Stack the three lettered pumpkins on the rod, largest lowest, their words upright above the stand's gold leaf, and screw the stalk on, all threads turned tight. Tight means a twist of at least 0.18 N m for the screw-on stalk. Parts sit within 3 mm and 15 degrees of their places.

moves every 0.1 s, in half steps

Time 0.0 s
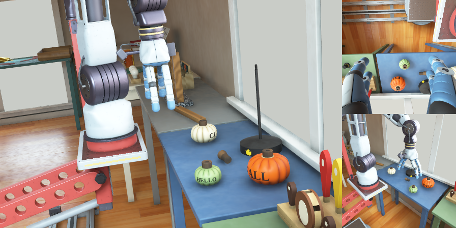C515 R487564527500600499484501599126t518426647i518574647m482574647r482426647e442457598

hold
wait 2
Re499508504
R500498500
Re499516510
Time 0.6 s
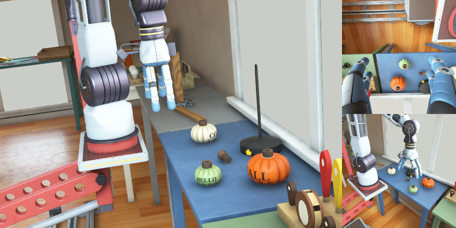C515 R487564527500600499484501599126t518426647i518574647m482574647r482426647e442459598

Re498520512
Re498526512
Re498524512
Re498528514
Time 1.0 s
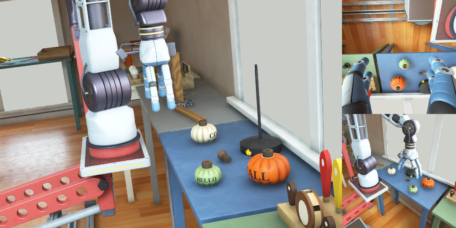C515 R487564527500600499484501599126t518426647i518574647m482574647r482426647e442463601

Re498532514
Re498534514
Re498536514
Re498540514
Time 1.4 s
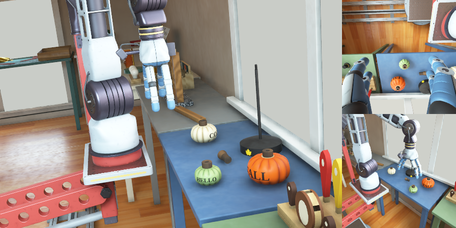C515 R487564527500600499484501599126t518426647i518574647m482574647r482426647e441470604

Re498542514
R500500498e498542512
Re499542510
Re499542510
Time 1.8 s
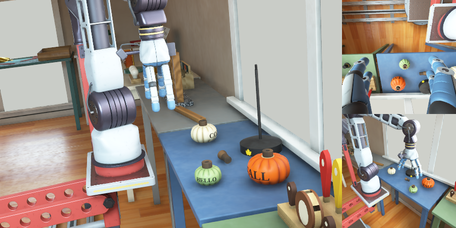C515 R487564526500600499484501599126t518426647i518574647m482574647r482426647e441479606

R502498500e497542508
Re497542506
Re497542506
Re497542504
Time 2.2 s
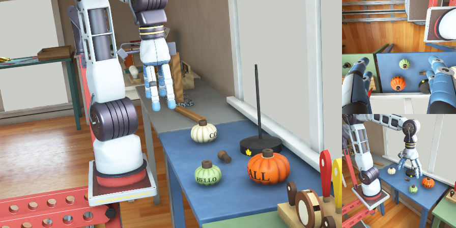C515 R487564527500600499484501599126t518426647i518574647m482574647r482426647e440488608

R500502498e498542502
Re498542502
Re496542499
Re496542499
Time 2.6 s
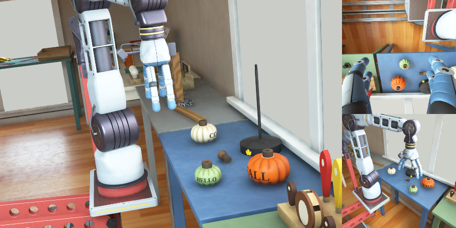C515 R487564526500600499485501599126t518426647i518574647m482574647r482426647e439496608

Re496542497
Re496542497
Re497542495
Re497542493
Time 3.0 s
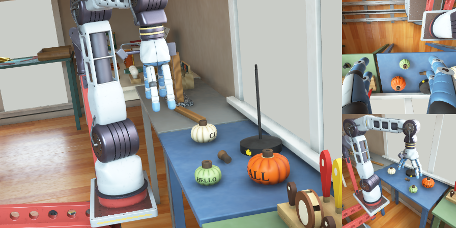C515 R487564527500600499485501599126t518426647i518574647m482574647r482426647e438505608

Re495542493
Re495542491
Re495542489
Re495540489
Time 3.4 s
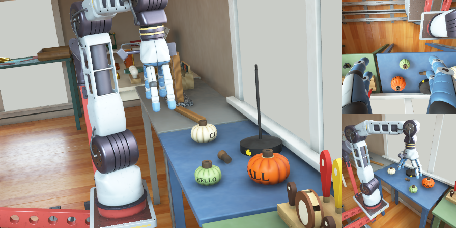C515 R487564527500600499485501599126t518426647i518574647m482574647r482426647e437514606

R500502498e497532490
Re497526492
Re497520493
Re499518494
